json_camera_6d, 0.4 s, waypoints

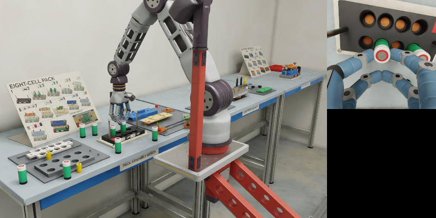R -208 55 1527, -1 96 29, -52 24 -82, 19, tips 18 -16 146, 18 19 147, -18 5 142, -18 -5 142. Base. Camera 1430, 1 -96 -29
{"arm": {"position": [-0.208, 0.055, 1.527], "rotation": [0.853, 0.160, -0.497, -0.522, 0.238, -0.819], "gripper": 0.019, "thumb": [0.018, -0.016, 0.146], "index": [0.018, 0.019, 0.147], "middle": [-0.018, 0.005, 0.142], "ring": [-0.018, -0.005, 0.142]}, "base": [0.000, 0.000, 0.000]}

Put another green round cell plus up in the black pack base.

{"arm": {"position": [-0.208, 0.061, 1.529], "rotation": [0.853, 0.160, -0.497, -0.522, 0.238, -0.819], "gripper": 0.019, "thumb": [0.018, -0.017, 0.146], "index": [0.018, 0.020, 0.147], "middle": [-0.018, 0.006, 0.142], "ring": [-0.018, -0.006, 0.142]}, "base": [0.000, 0.000, 0.000]}
